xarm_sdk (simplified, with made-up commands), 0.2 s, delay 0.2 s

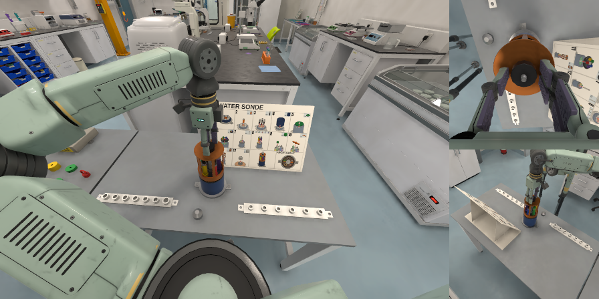R 589 -55 251, -1 0 -100, 92 -40 -1, 48. Base. Camera 235 -20 581, 69 -17 -71, -24 -97 0
arm.set_servo_cartesian([589.0, -55.1, 250.5, -179.6, 0.3, 66.3])
arm.set_gripper_position(343)
base.move(0.0, 0.0, 0.0)

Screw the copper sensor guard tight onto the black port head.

arm.set_servo_cartesian([589.1, -55.0, 250.2, -179.7, 0.2, 65.9])
arm.set_gripper_position(54)
base.move(0.0, 0.1, 0.0)
